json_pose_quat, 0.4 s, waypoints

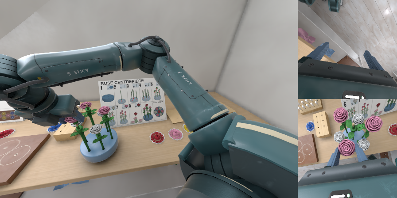R 468 -46 244, 41 -27 -87, -55 -83 0, 45. L 338 331 189, 0 0 -100, 0 100 0, 110. Base. Head -43 30. Camera 96 -62 476, 64 -59 -50, -68 -73 0
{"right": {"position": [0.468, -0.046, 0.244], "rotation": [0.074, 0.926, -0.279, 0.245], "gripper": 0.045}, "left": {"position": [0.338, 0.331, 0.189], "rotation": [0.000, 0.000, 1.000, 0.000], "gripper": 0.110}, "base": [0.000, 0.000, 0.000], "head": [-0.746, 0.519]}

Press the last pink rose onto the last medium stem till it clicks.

{"right": {"position": [0.469, -0.047, 0.236], "rotation": [0.073, 0.926, -0.279, 0.246], "gripper": 0.036}, "left": {"position": [0.338, 0.331, 0.188]}, "head": [-0.745, 0.520]}
